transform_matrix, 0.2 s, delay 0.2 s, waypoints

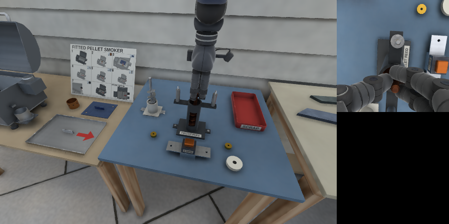R 613 107 186, 0 0 -100, -99 -16 0, 0, tips 0 -11 176, 15 4 175, -15 13 178. Base. Camera 134 29 508, 70 28 -65, 37 -93 0
matrix: 0.164 -0.986 -0.001 0.613 -0.986 -0.164 -0.002 0.107 0.002 0.001 -1.000 0.186; gripper: 0.000; thumb: 0.000 -0.011 0.176; index: 0.015 0.004 0.175; middle: -0.015 0.013 0.178
base: 0.000 0.000 0.000

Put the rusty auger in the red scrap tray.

matrix: 0.157 -0.988 0.002 0.613 -0.988 -0.157 -0.001 0.107 0.001 -0.002 -1.000 0.216; thumb: 0.000 -0.003 0.173; index: 0.015 0.002 0.174; middle: -0.015 0.004 0.175
base: 0.000 0.000 0.001
